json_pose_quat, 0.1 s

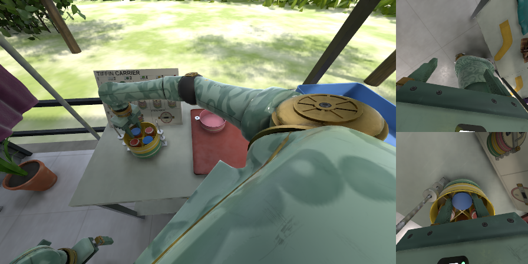R 589 -164 899, 1 0 -100, 30 -95 0, 45. L 341 218 770, 0 0 -100, 0 -100 0, 110. Base. Head -50 52. Camera 105 -57 1386, 40 -47 -78, -76 -65 0
{"right": {"position": [0.589, -0.164, 0.899], "rotation": [0.000, 0.988, 0.152, 0.003], "gripper": 0.045}, "left": {"position": [0.341, 0.218, 0.770], "rotation": [0.000, 1.000, 0.000, 0.001], "gripper": 0.110}, "base": [0.000, 0.000, 0.000], "head": [-0.866, 0.899]}

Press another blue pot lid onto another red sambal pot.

{"right": {"position": [0.589, -0.164, 0.886], "rotation": [-0.001, 0.988, 0.152, 0.000], "gripper": 0.036}, "left": {"position": [0.343, 0.218, 0.769], "rotation": [0.000, 1.000, 0.000, 0.000]}}
